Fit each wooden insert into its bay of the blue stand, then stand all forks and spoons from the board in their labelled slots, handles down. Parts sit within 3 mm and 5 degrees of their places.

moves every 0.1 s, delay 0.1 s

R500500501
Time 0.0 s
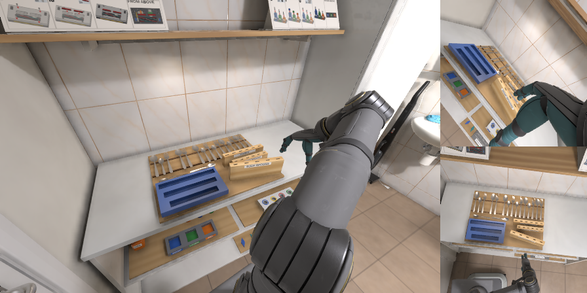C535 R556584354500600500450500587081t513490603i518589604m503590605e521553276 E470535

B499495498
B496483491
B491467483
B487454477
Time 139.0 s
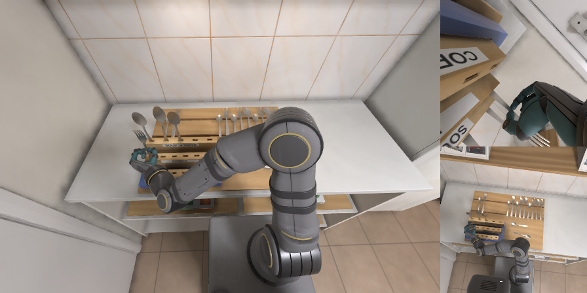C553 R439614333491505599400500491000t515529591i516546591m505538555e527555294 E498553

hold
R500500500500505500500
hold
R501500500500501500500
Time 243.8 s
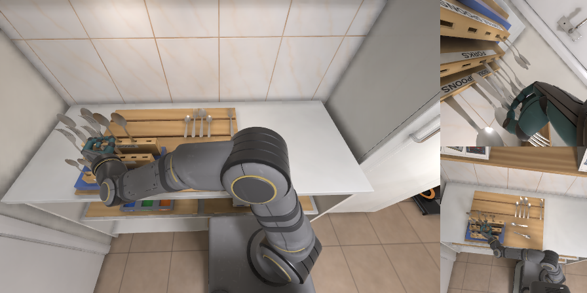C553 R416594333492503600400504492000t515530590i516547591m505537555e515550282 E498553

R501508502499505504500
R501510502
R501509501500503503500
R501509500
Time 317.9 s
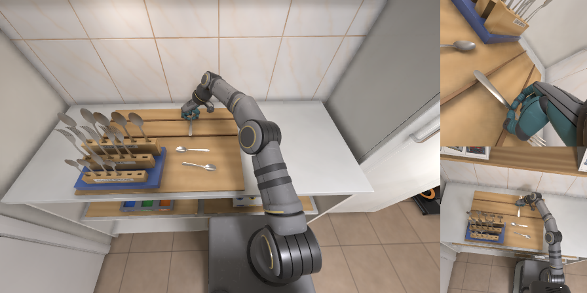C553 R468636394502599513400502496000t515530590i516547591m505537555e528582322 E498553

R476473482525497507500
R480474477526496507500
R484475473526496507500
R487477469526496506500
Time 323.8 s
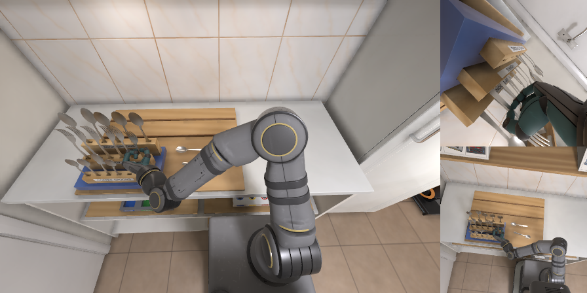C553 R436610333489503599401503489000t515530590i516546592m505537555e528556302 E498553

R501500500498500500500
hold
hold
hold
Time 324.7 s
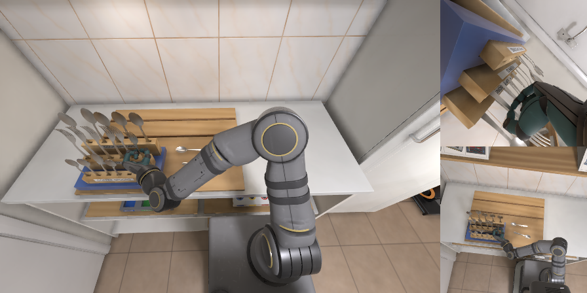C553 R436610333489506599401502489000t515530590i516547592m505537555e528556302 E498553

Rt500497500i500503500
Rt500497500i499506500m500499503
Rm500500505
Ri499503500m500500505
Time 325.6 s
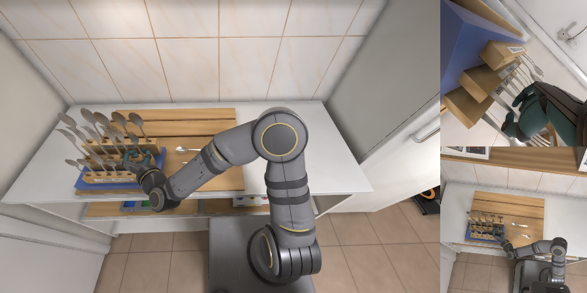C553 R436610333489505599401502489007t515526590i515553592m505537561e528556302 E498553

R501500487
R502499481500499500500
R505500482498496497500
R509502487495492493500
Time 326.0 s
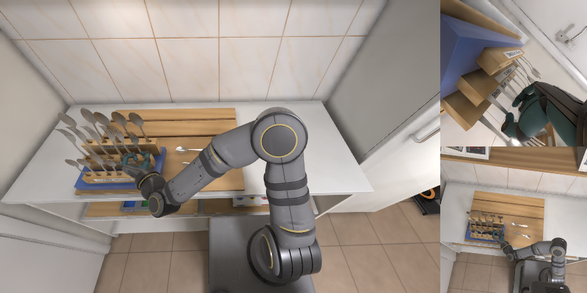C553 R436610329488505599401502488007t515525590i515553592m505537562e528556301 E498553

R513505494492488488500e530484482
R517509498491485485500e537484481
R519512501490484483500e539487482
R520514503490483483500
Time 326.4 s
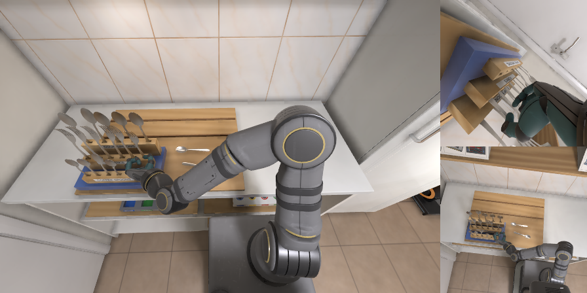C553 R439612327478515596404513476007t515525590i515553592m505537562e534551297 E498553

R520516506489483483500
R520516508489483483500
R520518511489484482500
R521519513489484482500
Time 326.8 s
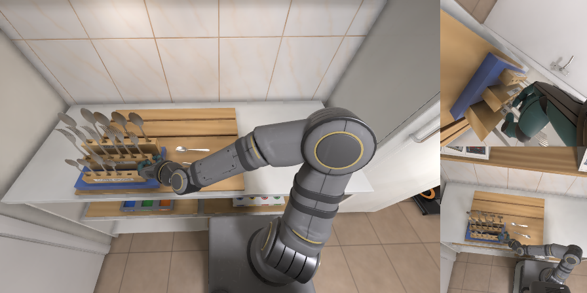C553 R444618328465530589413526457007t515525590i515553592m505537562e545549293 E498553

R521520516489484481500
R522521518489485481500
R522521521488485481500
R522520523488486481500
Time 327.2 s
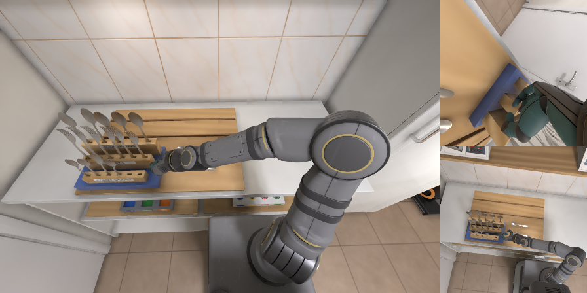C553 R450625333459547578428536441007t515525590i515553592m505537562e549548290 E498553

R522518525487487481500
R523516526487487481500
R523513526487488480500
R523512526487488480500
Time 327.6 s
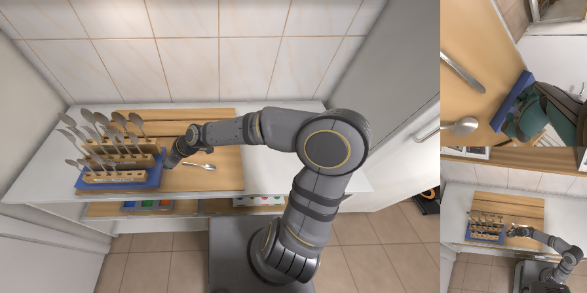C553 R457631340460565565445539426007t515525590i515553592m505537562e545549292 E498553

R522510525487489480500
R521509524487489480500
R519507522487489480500
R518505521487488479500
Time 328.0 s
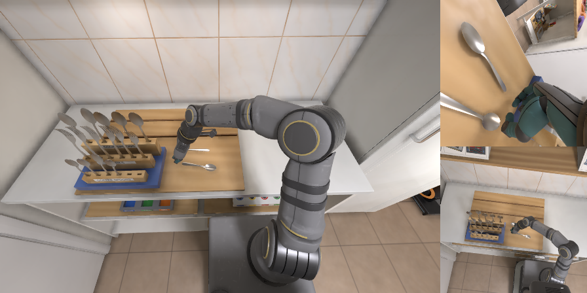C553 R463634347467580550463538415007t515525590i515553592m505537562e541553299 E498553

R516504519486488479500
R515503517486488480500
R512502514486488480500
R510502511487488481500
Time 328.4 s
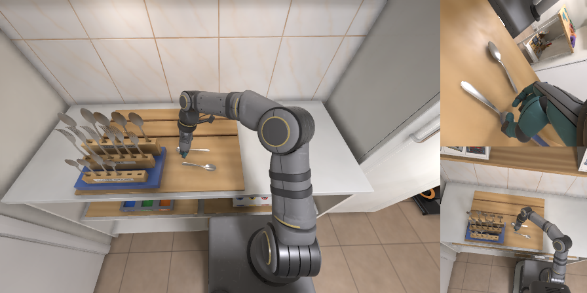C553 R468636352480592534482531406007t515525590i515553592m505537562e534561309 E498553

R506503508488489483500
R504505505490490486500
R502510503493493490500
R501515501
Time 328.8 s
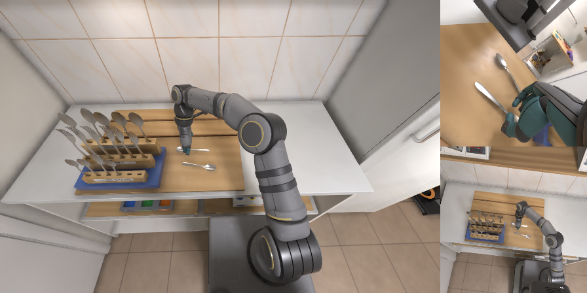C553 R470637354494598520498520402007t515525590i515553592m505537562e526571315 E498553

R501513500
hold
hold
hold
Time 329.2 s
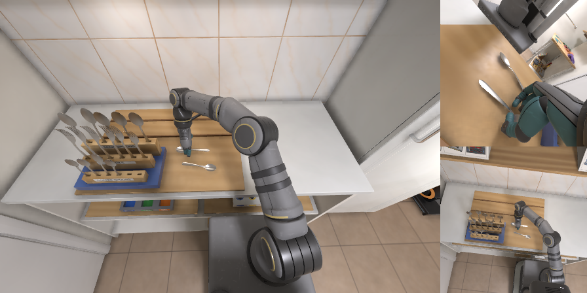C553 R471641354497598518501518402007t515525590i515553592m505537562e523575317 E498553

hold
hold
R501490500
R501481500
R501476500
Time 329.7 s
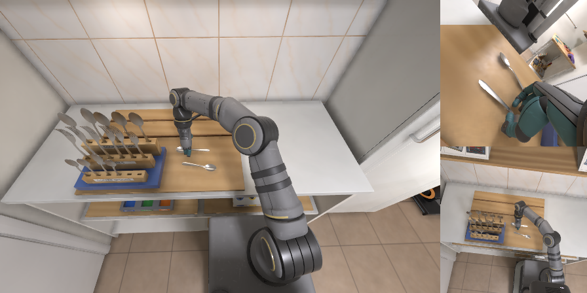C553 R471640354497598518501518402007t515525590i515553592m505537562e523575317 E498553

R501478500
hold
R500492500
hold
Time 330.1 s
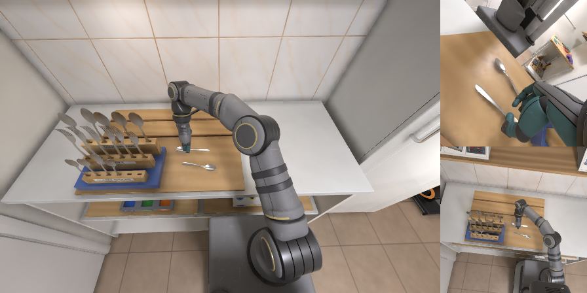C553 R471634354497598518501518402007t515525590i515553592m505537562e523573316 E498553

hold
R501499500
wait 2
Rt500498504i499504505
Rt500488511i498515512
Rt500477514i497527512
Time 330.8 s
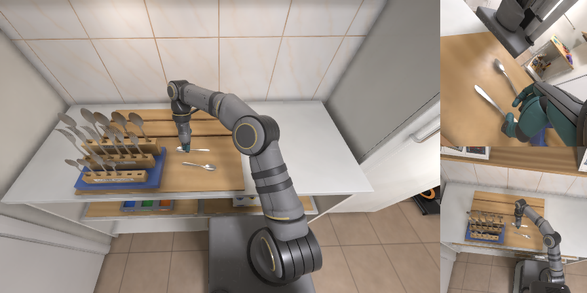C553 R471634354497598518501518402008t515525591i514554593m505537562e523573316 E498553

Rt499470509i499527507
Rt499476503i501521500
Rt498486499
Rt499493499
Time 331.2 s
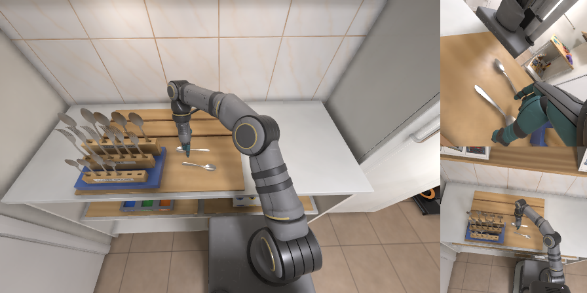C553 R471634354497598518501518402052t514496604i512585605m505537562e523573316 E498553

Ri500501500
hold
hold
R498496496500504500500t500503501i500492502
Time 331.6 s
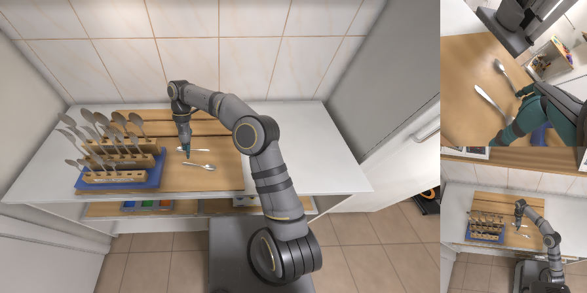C553 R471634354497598518501518402061t513489603i513589604m505537562e523573316 E498553

R495491490501508500500t500508501i500488501
R490485483501515501500t500511501i500489501
R486480477502520501500t500512501i500489500
R484477473502524501500t500511500i500488500
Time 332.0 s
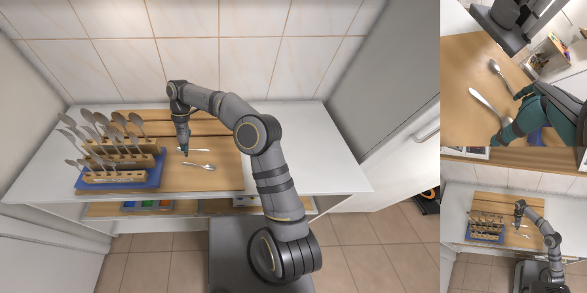C553 R469632352498598519495519402048t513497605i513578605m505537562e524571314 E498553

R483476472502526500500t500511500i500488500
R484477472501526500500t500511500i500489500
R484478474501527500500t500510500i500489500
R484479475501527500500t500509500i500495500
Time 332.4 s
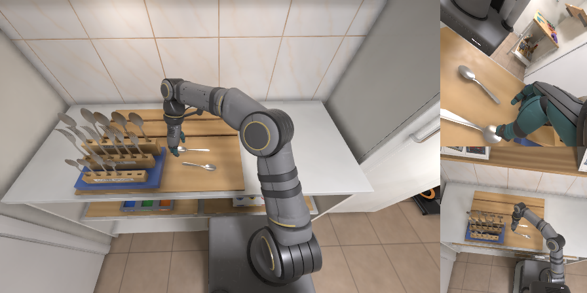C553 R464625344503598521470521407029t513510605i513565605m505537562e526562308 E498553

R484480476501527501500t500509500i500495500
R484481477500527501500t500500499i500496499
R484481479500527501500t500503499i500492499m500500498
R484482480500527501500t500503500i500499500m500500501
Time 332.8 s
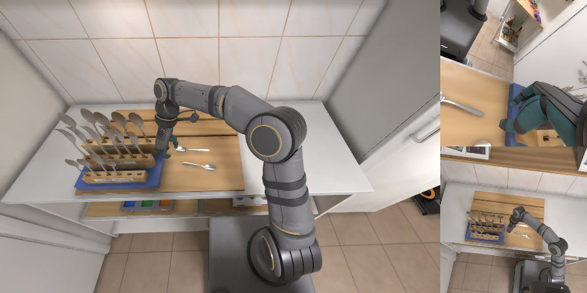C553 R459619336509597521444522420016t513519605i513557605m505537562e527556301 E498553

R484483482500527501500t500505500i500498500m499500500
R485484483499526501500t500501500i500503500m500500501
R486484484499526502500t499501500
R486485485499527502500
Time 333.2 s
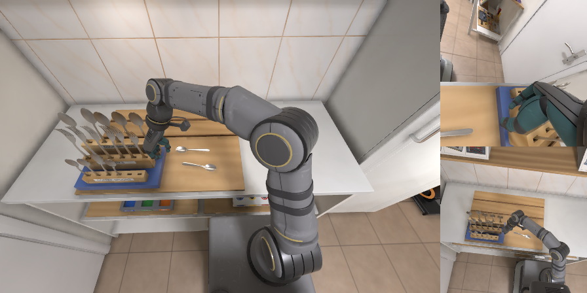C553 R454614330514598517424522439011t513522604i513554605m505537562e528551294 E498553

R486486486499527502500
R486487487499527502500
R486488487499527502500
R486488488499527502500
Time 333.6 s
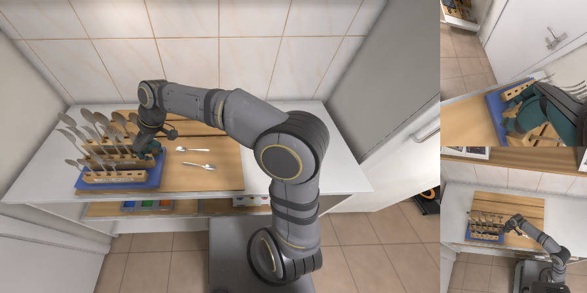C553 R450610325516598512409520463012t512522604i513556605m505537562e528548288 E498553

R487489489499527503500
R487489491498526503500
R487489491498526503500
R487490492498526503500
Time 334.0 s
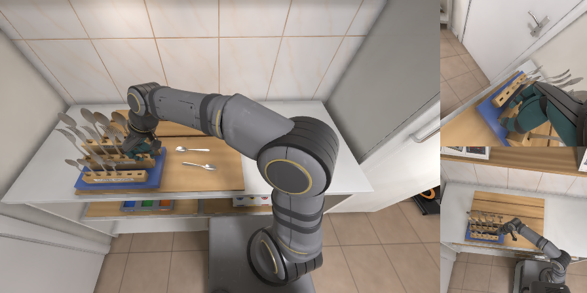C553 R445606322517598506402517490012t512522604i513556605m505537562e528546282 E498553

R487491492498527503500
R488491493499527504500
R488492495499527504500
R488492496499527504500
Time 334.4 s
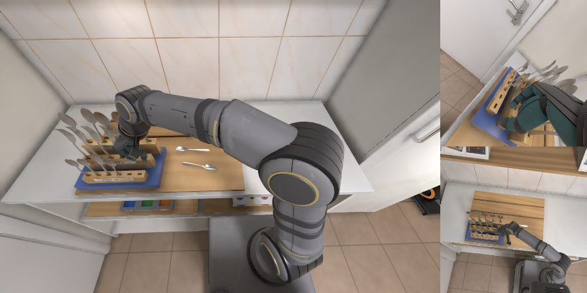C553 R441604319515599500403515517012t512522604i513556605m505537562e528545279 E498553

R488492496498526504500
R488493496498526505500
R488493496498526505500
R488494497498527505500
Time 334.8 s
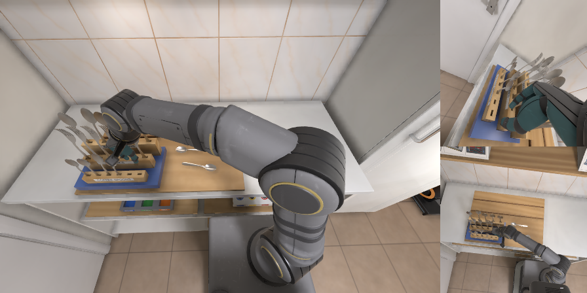C553 R437601317510599495411511543012t512522604i513556605m505537562e527545276 E498553

R489494498498527505500
R489495499499527506500
R489495500499527506500
R489496501499526506500
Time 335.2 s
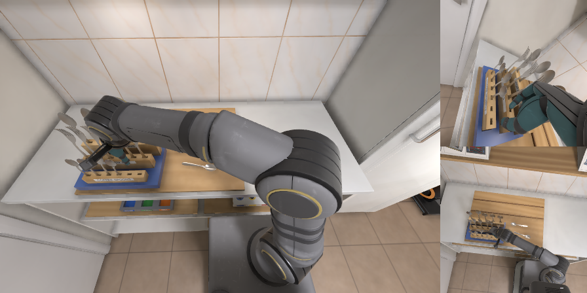C553 R433600316503600491426508566012t512522604i513556605m505537562e526545275 E498553

R489496501499526507500
R489496502499526507500
R489496501499526507500
R489497502499526507500
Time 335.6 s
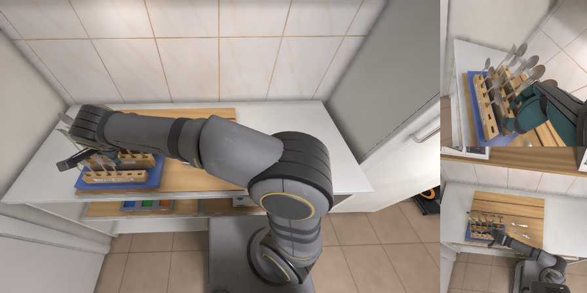C553 R429599316493599490446505584012t512522604i513556605m505537562e523545275 E498553

R489497503500526508500
R488498504500526508500
R488499504501526508500
R489506503501522507500
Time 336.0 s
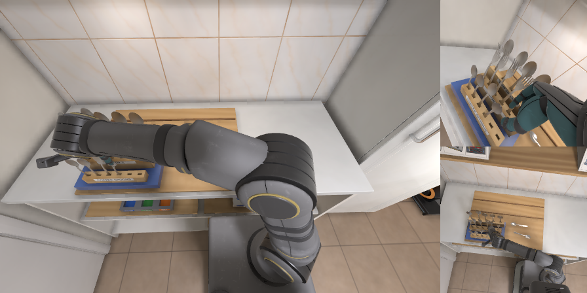C553 R425598317483598493471502596012t512522604i513556605m505537562e519547276 E498553

R490513502501517506500
R492517501500511504500
R494518501
R497513501
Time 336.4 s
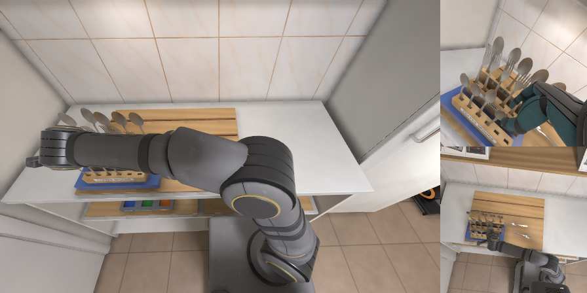C553 R421601318476597498491500600012t512522604i513556605m505537562e514549277 E498553

hold
hold
hold
hold
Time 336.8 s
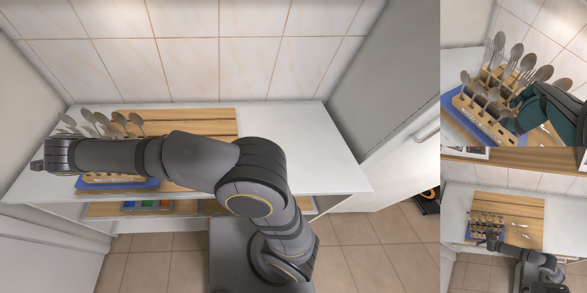C553 R420604318475597498493500600012t512522604i513556605m505537562e513550277 E498553

hold
hold
hold
R501499502
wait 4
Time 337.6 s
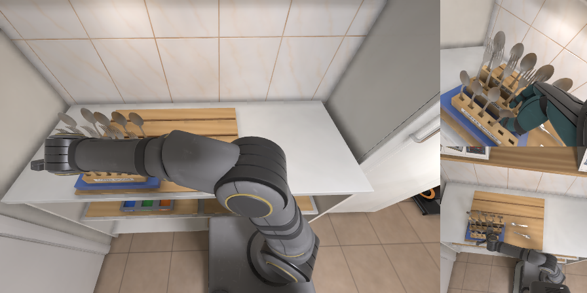C553 R420604318475597498493500600012t512522604i513556605m505537562e513550277 E498553

R501500502t500505500i499497500
R502500503
R502500504i500497500
Rt500505500i500496500
Rt500504500
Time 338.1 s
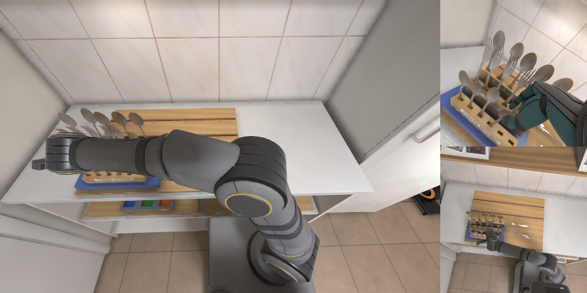C553 R420604319475597498493500600007t512526604i513554605m505537562e513550277 E498553

Rt500504500i500496500
Rt500504500i500496500
Rt500504500i500496500
Rt500505500i500496500
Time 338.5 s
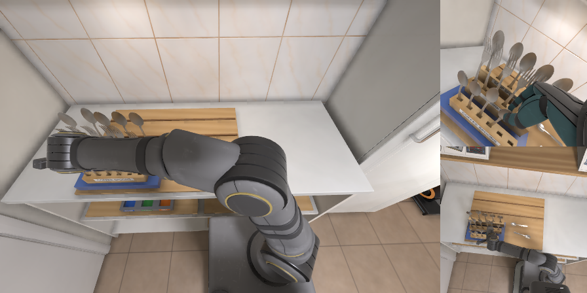C553 R420604319475597498493500600000t513531605i513550605m505537562e513550277 E498553

Rt500505500i500495500
Rt500502499i500498499
Ri500497499m500500499
Rm500500498
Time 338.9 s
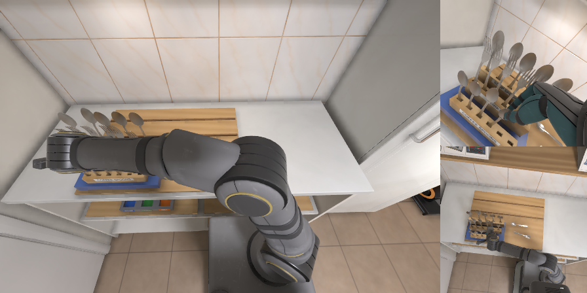C553 R420604319475597498493500600000t512533605i513547606m505537562e513550277 E498553

Rt501502499
Rt501503499m500500498
R500499500501500499500
R499498500
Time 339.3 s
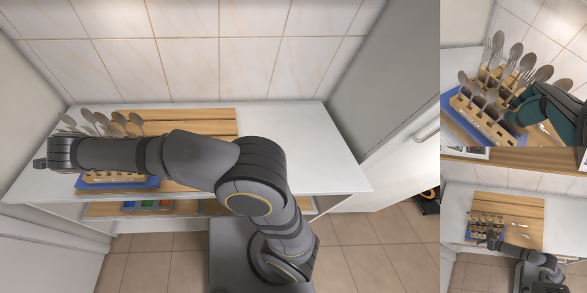C553 R420604319475597498493500600000t513532604i513547606m506537560e513550277 E498553

R498497500502500498500
R497497499503500497500
R496497499504500496500
R496498498504500495500
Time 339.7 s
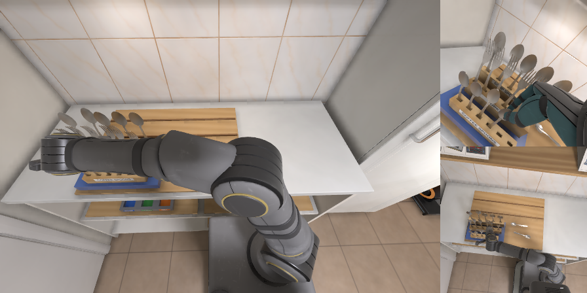C553 R419604319478597500493498600000t513532604i513547606m506537559e512550277 E498553

R495498498504500495500
R496498498505501495500
R495499498504501495500
R496499498504500496500
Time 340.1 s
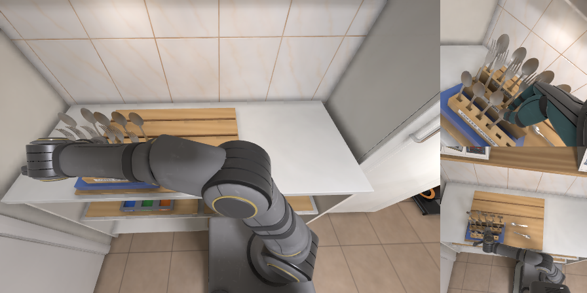C553 R418603318483598505493494600000t513532604i513547606m506537559e508552277 E498553

R497500499503500496500
R498500499503500497500
R498500499
R499501500502500498500
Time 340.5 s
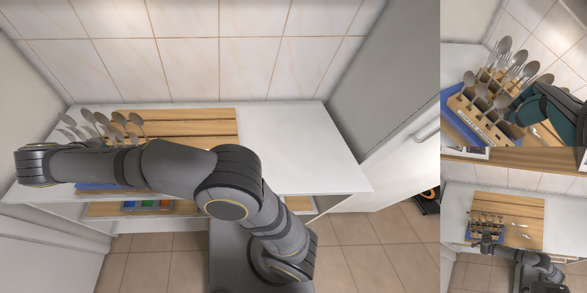C553 R417603318487599508493491599000t513533604i513547606m506537559e506554277 E498553

R499501500
hold
R501501500
hold
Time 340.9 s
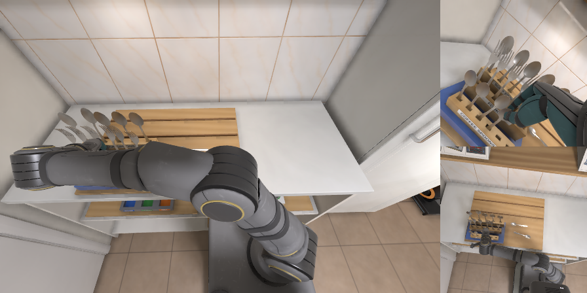C553 R416604317489599510493489599000t513533604i513547606m506537559e504555277 E498553

R501501501
R501500501
hold
hold
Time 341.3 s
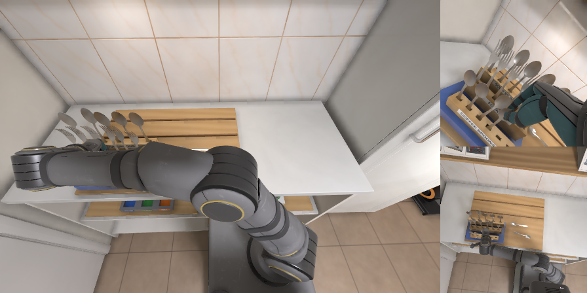C553 R416604317489599510493489599000t513533604i513547606m506537559e504555277 E498553

Rt500501500i500498499
Ri500499500
Rt500499500i500501500
Rt500499500i500502500
Rt500498500i500502500
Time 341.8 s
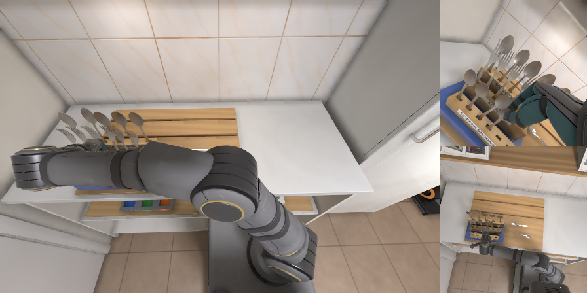C553 R416604317489599510493489599000t513532605i513548606m506537559e504555277 E498553

Rt500497500i499503500
Rt500494500i499505500m500500501
Rt500494500m500500502
hold
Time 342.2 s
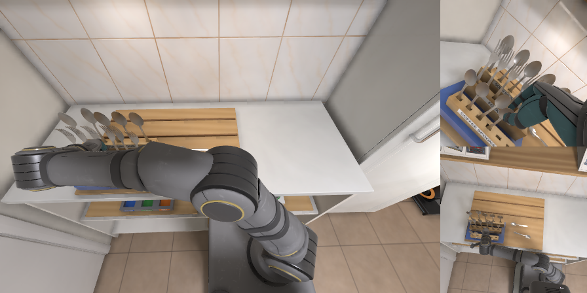C553 R416604317489599510493489599002t513529604i513551606m506537560e504555277 E498553

hold
Rm500500501
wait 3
R501496500
R502491500
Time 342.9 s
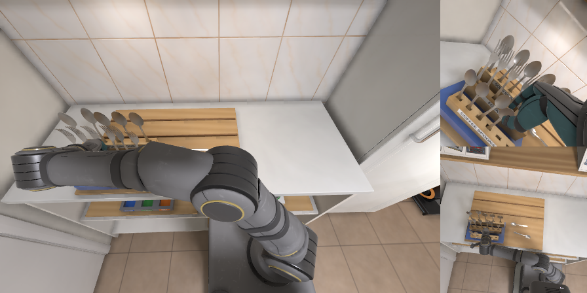C553 R416604317489599510493489599008t513525604i513554606m506537562e504555277 E498553

R503484499
R504479497
R503482489
R503488481
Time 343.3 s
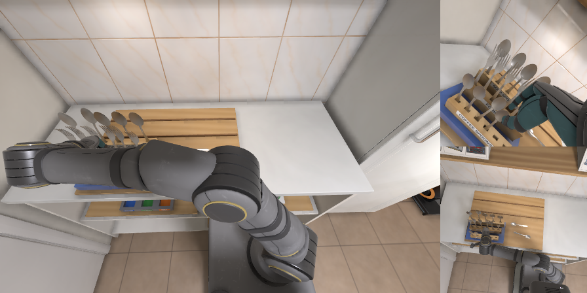C553 R417600317488599510493489599008t513525604i513554606m506537562e505554277 E498553

R502494478
R502498480
R502499487
hold
